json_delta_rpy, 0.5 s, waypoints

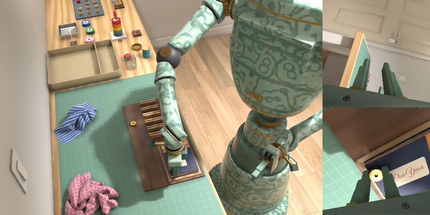R 501 -92 45, -1 1 -100, -72 -70 0, 22. L 344 153 70, 99 1 -10, 10 0 99, 24. Base. Camera 1044 448 1125, -48 -53 -70, -70 71 -5

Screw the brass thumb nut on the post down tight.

{"right": {"position": {"x": -0.3, "y": -0.6, "z": -0.5}, "rotation": {"roll": -0.6, "pitch": 0.3, "yaw": -36.2}, "grip": 0.14}, "left": {"position": {"x": 0.0, "y": -0.1, "z": 0.0}, "rotation": {"roll": 0.0, "pitch": -0.2, "yaw": 0.0}}}
